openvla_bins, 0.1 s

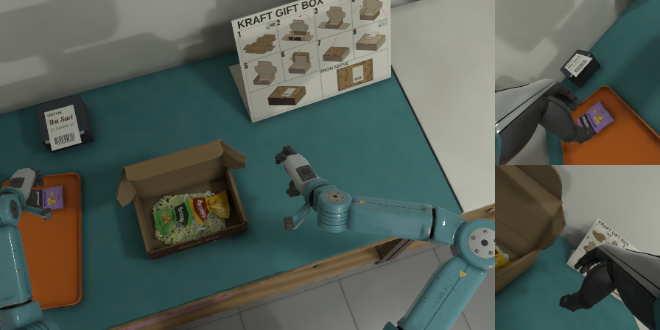R 91 26 1292, -21 15 97, -28 -96 9, 62, tips 15 9 125, 21 85 125, 4 85 125. L -511 74 1331, 0 38 93, 17 91 -37, 49, tips 15 -15 125, 21 -79 125, 4 -79 125. Base. Camera 1338, 0 -38 -93

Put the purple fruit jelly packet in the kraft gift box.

128 128 128 128 128 128 164 128 128 128 128 128 128 128 128 128 128 134 140 128 128 128 132 128 128 128 128 128 128 128 128 128 128 128 128
